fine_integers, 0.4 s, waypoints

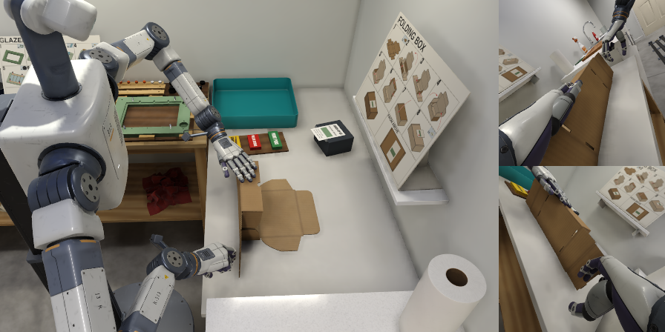R 344 -143 875, 23 13 -96, 84 48 26, 50, tips 15 14 125, 24 79 125, 6 79 125, -10 40 66, -21 39 59. L 421 187 890, 18 -36 -92, -40 83 -40, 30, tips 56 -104 74, 27 -144 96, 4 -154 102, -17 -144 98, -39 -123 85. Base. Camera 328 -779 1854, 11 72 -68, 99 -15 1
34361,-14290,87509,15049,25834,3489,5019,1539,1398,12477,2397,7906,12546,590,7928,12548,-960,4028,6556,-2118,3889,5942,42069,18691,88982,-6626,29044,-6054,3009,5560,-10392,7442,2700,-14416,9593,383,-15385,10197,-1682,-14447,9809,-3945,-12339,8460,0,0,0

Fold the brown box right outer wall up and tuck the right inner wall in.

34748,-14149,87372,15050,25858,3461,5023,1546,1379,12477,2409,7883,12558,588,7945,12552,-969,4035,6487,-2142,3893,5895,41963,19016,87423,-6934,29393,-5150,1505,5655,-10363,7460,2094,-12719,11095,580,-14473,11098,-1677,-14366,9885,-4008,-12269,8473,1,7,0
